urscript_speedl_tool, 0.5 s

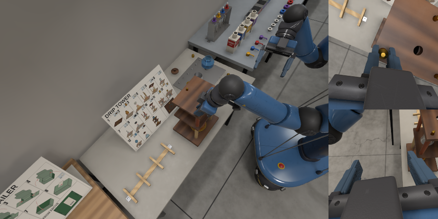R 355 596 496, -43 53 -73, -86 0 51, 94. L 64 663 365, -37 91 17, 41 0 91, 20. Base. Camera 988, -11 86 49, 99 12 0

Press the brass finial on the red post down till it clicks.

speedl(in_tool([0.000, 0.000, 0.000, 0.00, 0.00, 0.00]), a=5) # right
rq_move(1) # right
speedl(in_tool([0.005, 0.000, -0.009, 0.00, 0.00, 0.00]), a=5) # left
rq_move(166) # left
set_base([0.000, 0.000, 0.000])
